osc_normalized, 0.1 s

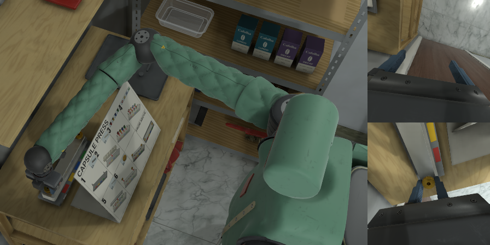R 789 -19 80, 0 0 -100, -99 14 0, 30. L 888 233 208, 0 0 -100, 0 100 0, 110. Base. Camera 287 568 1635, 7 -54 -84, -96 -27 10

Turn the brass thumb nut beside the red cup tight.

[0.000, -0.002, 0.000, 0.000, 0.000, 0.000, 0.21, 0.000, -0.002, 0.000, 0.000, 0.000, 0.000, -1.00, 0.000, 0.000, 0.000]
